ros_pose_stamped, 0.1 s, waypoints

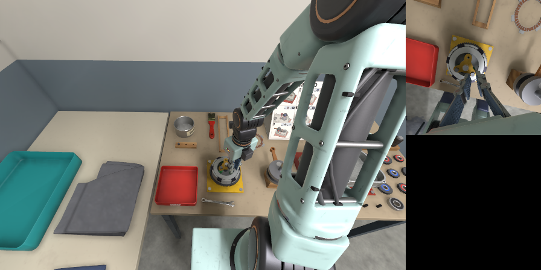R 350 19 122, 0 0 -100, 50 -87 0, 16. Base. Camera -3 136 753, 63 1 -77, 2 -100 0
pose: {position: {x: 0.3502, y: 0.0192, z: 0.1217}, orientation: {x: -0.966, y: -0.258, z: -0.001, w: 0.002}}
gripper: {position: 0.0162}
base: {forward: 0.0000, left: 0.0000, turn_left: 0.000}

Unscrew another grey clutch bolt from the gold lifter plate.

pose: {position: {x: 0.3486, y: 0.0237, z: 0.1222}, orientation: {x: -1.000, y: -0.006, z: -0.001, w: 0.002}}
base: {forward: -0.0001, left: 0.0001, turn_left: 0.000}
